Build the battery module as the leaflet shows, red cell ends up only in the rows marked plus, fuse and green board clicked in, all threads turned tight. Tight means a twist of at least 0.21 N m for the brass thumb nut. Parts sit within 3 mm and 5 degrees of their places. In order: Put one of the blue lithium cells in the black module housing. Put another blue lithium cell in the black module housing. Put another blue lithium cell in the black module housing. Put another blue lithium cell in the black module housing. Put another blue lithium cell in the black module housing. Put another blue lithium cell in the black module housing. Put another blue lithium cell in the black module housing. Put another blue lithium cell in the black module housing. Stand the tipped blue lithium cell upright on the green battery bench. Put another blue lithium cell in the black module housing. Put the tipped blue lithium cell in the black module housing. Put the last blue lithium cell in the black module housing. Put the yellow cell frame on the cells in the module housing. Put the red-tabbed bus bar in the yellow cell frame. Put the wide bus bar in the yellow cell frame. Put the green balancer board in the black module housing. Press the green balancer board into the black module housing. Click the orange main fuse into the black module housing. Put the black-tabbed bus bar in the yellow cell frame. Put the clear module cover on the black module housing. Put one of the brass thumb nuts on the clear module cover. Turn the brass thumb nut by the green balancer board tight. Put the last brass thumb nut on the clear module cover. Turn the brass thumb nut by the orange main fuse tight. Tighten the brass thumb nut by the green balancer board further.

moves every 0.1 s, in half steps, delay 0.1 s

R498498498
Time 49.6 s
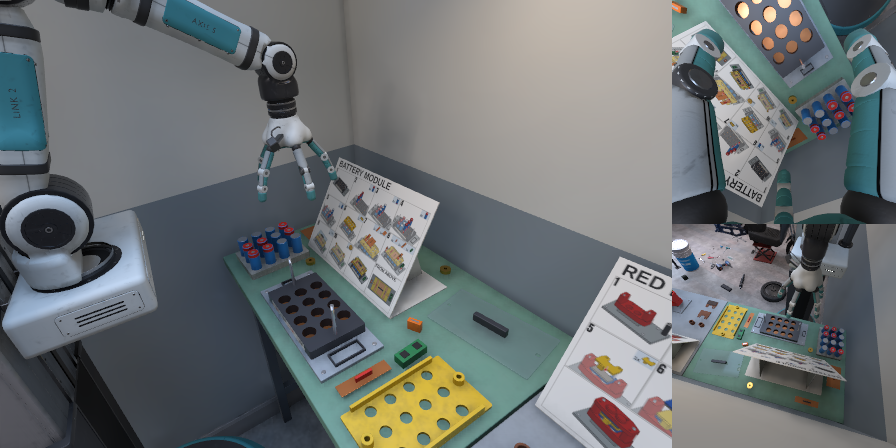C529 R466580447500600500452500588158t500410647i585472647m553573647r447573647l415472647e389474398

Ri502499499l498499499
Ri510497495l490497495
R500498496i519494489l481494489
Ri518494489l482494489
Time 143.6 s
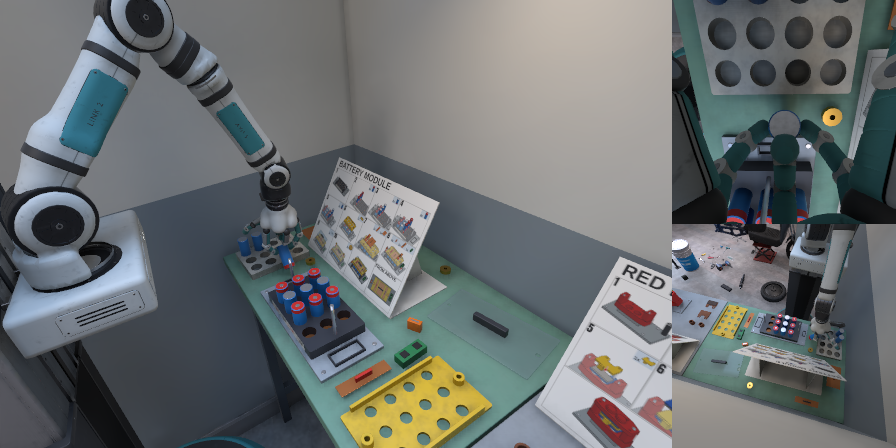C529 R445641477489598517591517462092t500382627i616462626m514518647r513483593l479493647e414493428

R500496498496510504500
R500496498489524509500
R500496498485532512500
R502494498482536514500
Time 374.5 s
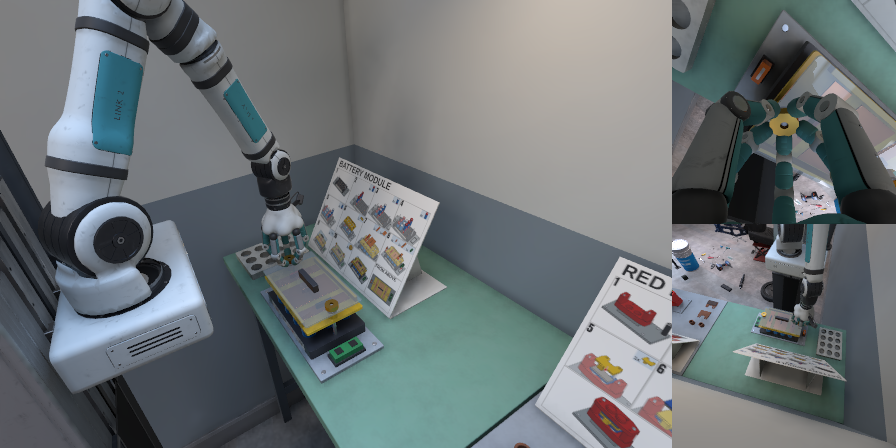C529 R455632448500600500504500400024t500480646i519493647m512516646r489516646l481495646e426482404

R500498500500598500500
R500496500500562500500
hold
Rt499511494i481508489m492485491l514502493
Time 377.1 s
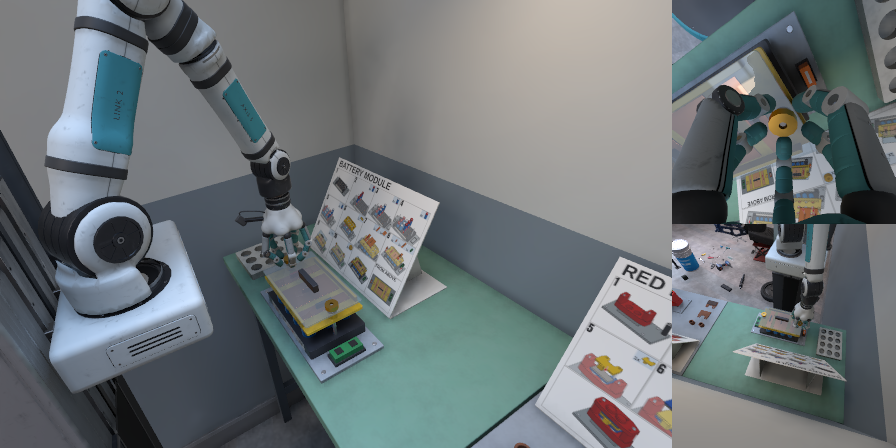C529 R455632448500600500566499575038t500473647i526491647m516522647r484522647l475492646e426482404

R498498498500396500500
R498498498500394500500
R500498498500394500500
R500498496500396500500
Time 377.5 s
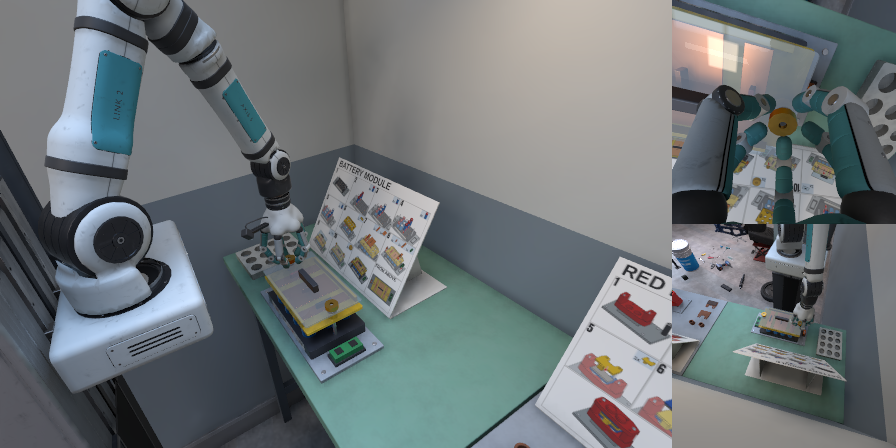C529 R455632448500600500494500600038t500473647i526491647m516522647r484522647l475492646e426482404

R500498496500396498500
R498498498500396498500
R498500498500396500500
R500500498500396500500
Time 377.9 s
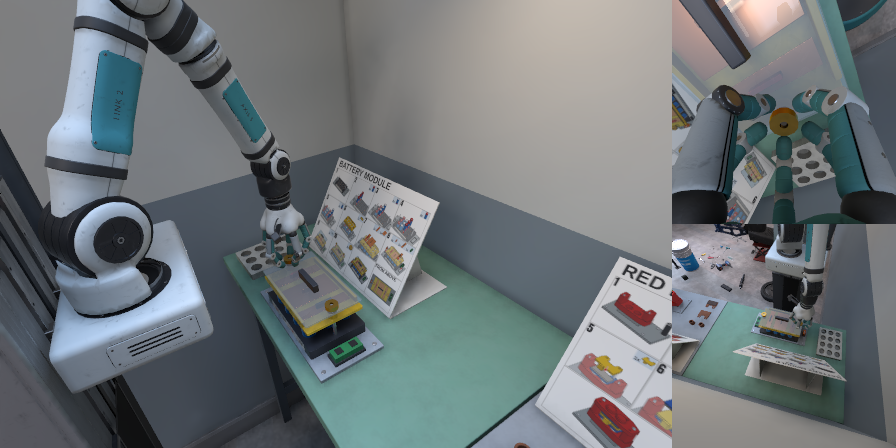C529 R455632448500600500426500567038t500473647i526491647m516522647r484522647l475492646e426482404

R500498498500396500500
R500498498500396500500
R498498498500396500500
R498498496500394498500
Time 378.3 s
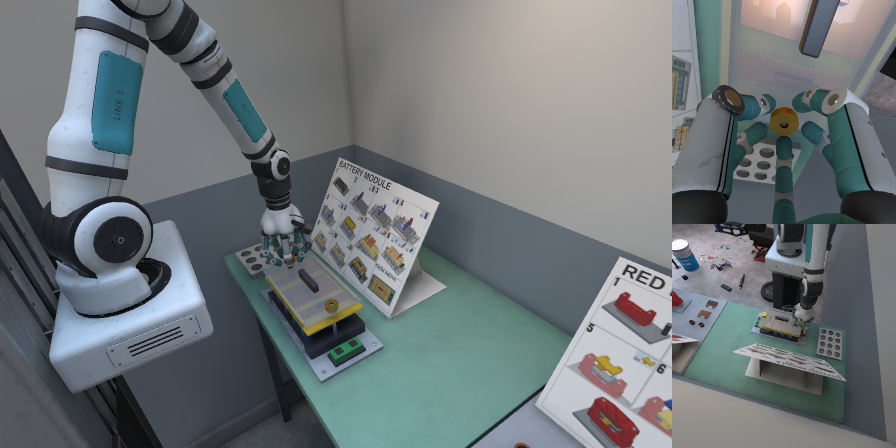C529 R455632448500600500400500495038t500473647i526491647m516522647r484522647l475492646e426482404

R500498496502394498500
R500498498500404500500
R498498498500440500500
R498498498500478500500
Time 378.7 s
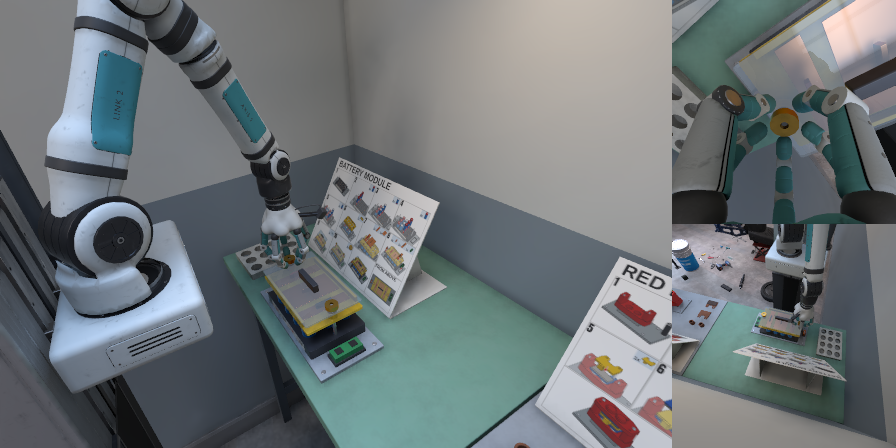C529 R455632448500600500428500430038t500473647i526491647m516522647r484522647l475492646e426482404

hold
hold
R500498496500504500500t500502500i498501500m499498500r501498500l501500501
R500498496500510500500t500505500i495502500m497496500r503496500l504501501
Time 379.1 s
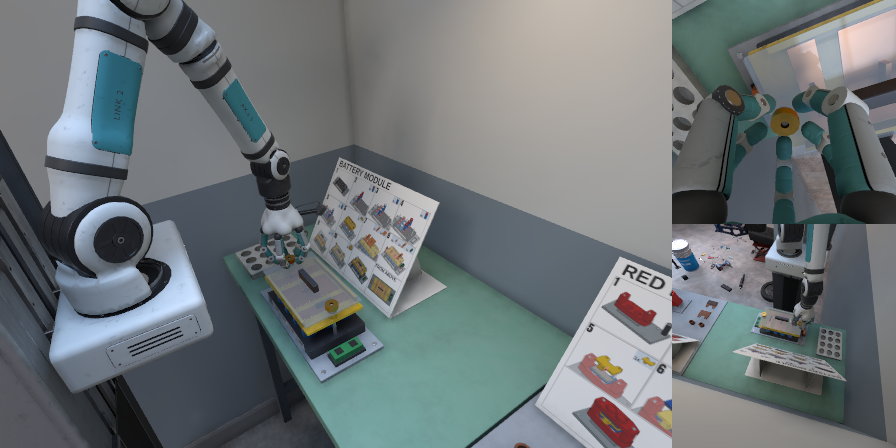C529 R455632448500600500431500427038t500473647i526491647m516522647r484522647l475492646e426482404

R500498498502512500500m497496500r503496500
R498498498502510500500t500505500i495502500m496496500r503495500l506501500
R498498498500510500500t500505500i495502500m496496500r503495500l506502500
R498498498500518500500t500501500i495502500m499499500r503495500l506502500
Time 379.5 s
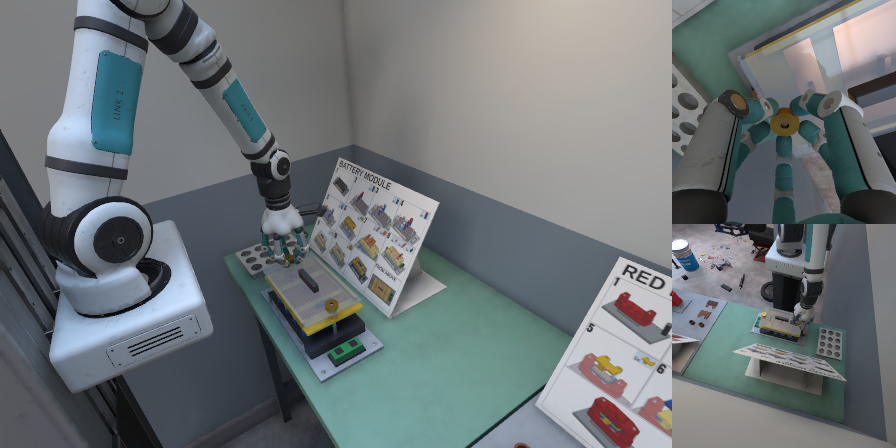C529 R455632448500600501426501433028t500478647i521493647m513518647r487518647l479493647e426482404

R498500496500550500500t500502499i498501499m498498499r501498499l502501499
R498500496500584500500t500508496i489504494m492490494r506491494l510503494
R498500496500600502500t500515492i481507488m487483488r511484488l519505488
R498500498500602502500t500518490i476509484m484479484r515480485l525507484
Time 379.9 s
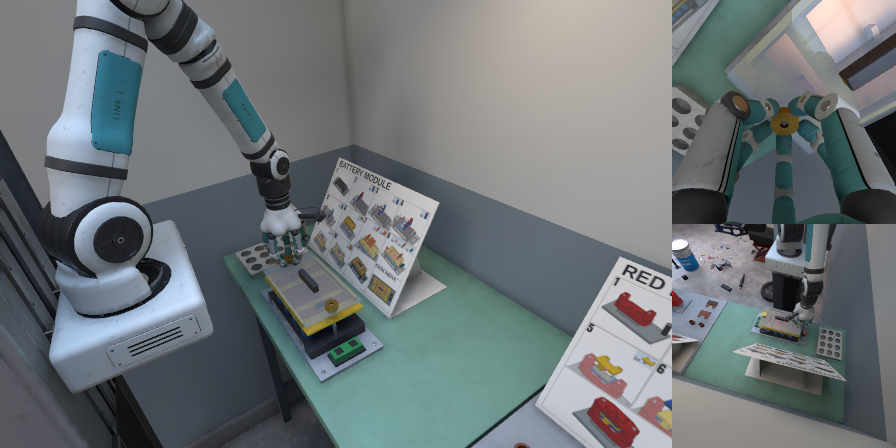C529 R455632448500600500404500472025t500479647i520493647m513517647r488516647l481494647e426482404

R498498498500602500500i477509485m485480485r514481486
R498498498500604500500
R498498496500604500500m486481486l524505485
R498498496500604500500i478510486
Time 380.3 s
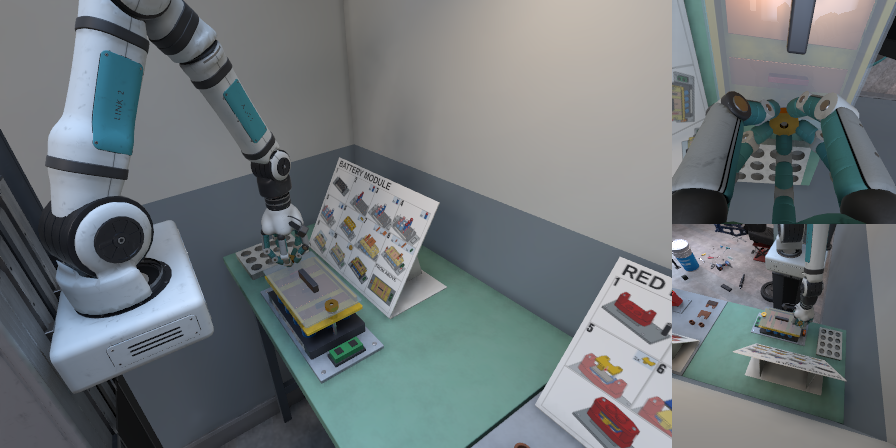C529 R455632448500600500412500547023t500480646i519493646m512516646r489515646l481495646e426482404

R498498498500594500500
R498498496500578500500
R498498496500568500500
R498498498500566502500
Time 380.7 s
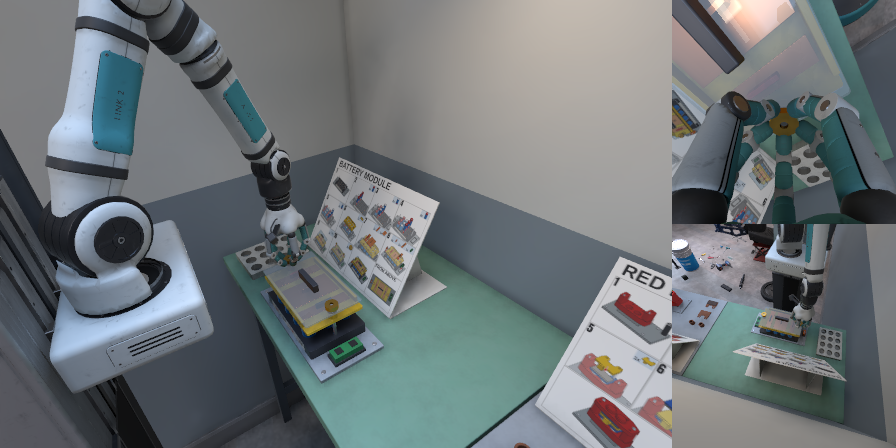C529 R455632448500600500453500588023t500480646i519493646m511516646r489515646l481494646e426482404

R498498498500566502500
R498498498502566500500
R498498498502566500500
R498498498500566500500
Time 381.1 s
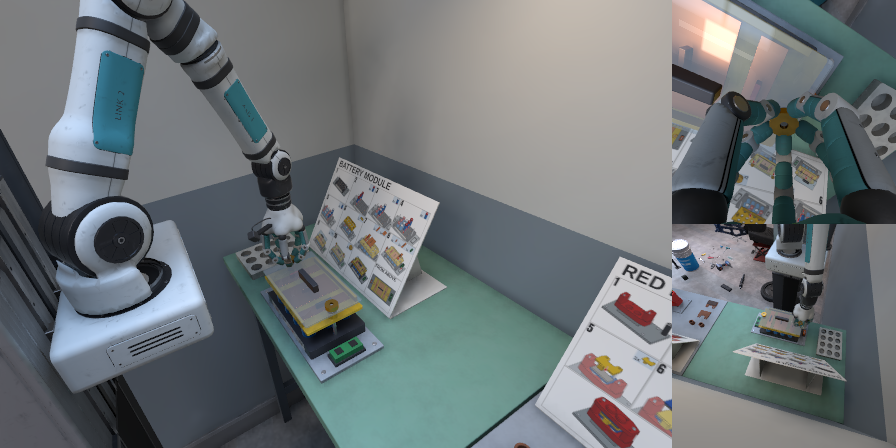C529 R455632448500600500500500600023t500480646i519493646m511516646r489515646l481494646e426482404

R498498498500566500500m487480486r513481486l524504485
R498498498500566500500
R498498498500566500500
R496498498500566500500
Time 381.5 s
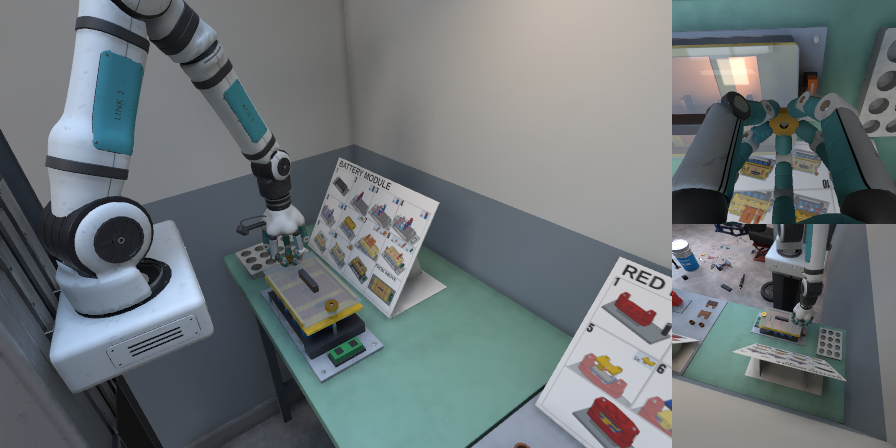C529 R455632448500600500548500588023t500480646i519493646m511516646r489515646l481494646e426482404

R496498498502566500500
R498498498502566500500
R498498498500566500500
R498498498500566500500
